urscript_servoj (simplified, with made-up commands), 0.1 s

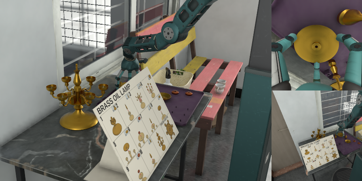R joints 8 29 44 -38 -51 -113, 555 -117 36, 0 0 -100, -56 83 0, 114, tips 0 -66 153, 56 32 153, -56 33 153. Torso joints 742. Base. Camera -355 1245 718, 49 -77 -40, -84 -55 3
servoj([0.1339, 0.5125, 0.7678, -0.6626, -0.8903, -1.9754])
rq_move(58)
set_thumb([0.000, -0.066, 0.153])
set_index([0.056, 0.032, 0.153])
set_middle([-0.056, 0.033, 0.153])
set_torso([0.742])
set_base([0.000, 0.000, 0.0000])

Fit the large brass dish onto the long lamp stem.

servoj([0.0952, 0.5129, 0.9273, -0.5950, -1.0420, -2.0743])
rq_move(83)
set_thumb([0.000, -0.030, 0.150])
set_index([0.008, 0.004, 0.141])
set_middle([-0.008, 0.004, 0.142])
set_base([0.000, 0.000, -0.0003])
